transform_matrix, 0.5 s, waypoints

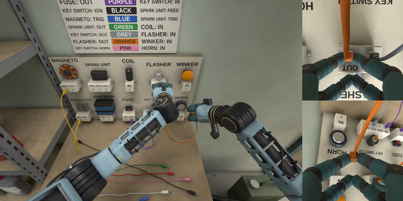R 561 -178 1072, 74 28 -61, -35 94 0, 6, tips 18 -9 131, 19 13 131, -19 5 129, -19 -5 130. L 675 -49 1111, 96 1 -28, -1 100 0, 4, tips 19 5 129, 19 -15 131, -19 -5 129, -19 4 129. Base. Head 0 41. Camera 124 -2 1502, 76 0 -65, 0 -100 0
right matrix: -0.573 -0.349 0.742 0.561 -0.213 0.937 0.277 -0.178 -0.792 0.000 -0.611 1.072; gripper: 0.006; thumb: 0.018 -0.009 0.131; index: 0.019 0.013 0.131; middle: -0.019 0.005 0.129; ring: -0.019 -0.005 0.130
left matrix: -0.276 -0.008 0.961 0.675 0.000 1.000 0.008 -0.049 -0.961 0.002 -0.276 1.111; gripper: 0.004; thumb: 0.019 0.005 0.129; index: 0.019 -0.015 0.131; middle: -0.019 -0.005 0.129; ring: -0.019 0.004 0.129
base: 0.000 0.000 0.000
head: 0.001 0.714

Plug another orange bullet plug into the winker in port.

right matrix: -0.576 -0.349 0.739 0.567 -0.213 0.937 0.277 -0.178 -0.789 0.002 -0.615 1.069; gripper: 0.000; thumb: 0.018 0.008 0.123; index: 0.020 -0.018 0.114; middle: -0.019 -0.018 0.115; ring: -0.019 0.018 0.115
left matrix: -0.269 -0.009 0.963 0.679 0.001 1.000 0.009 -0.047 -0.963 0.003 -0.269 1.109; gripper: 0.000; thumb: 0.019 0.010 0.128; index: 0.019 -0.007 0.126; middle: -0.019 -0.006 0.126; ring: -0.019 0.006 0.126
base: 0.001 0.000 0.000
head: 0.003 0.713
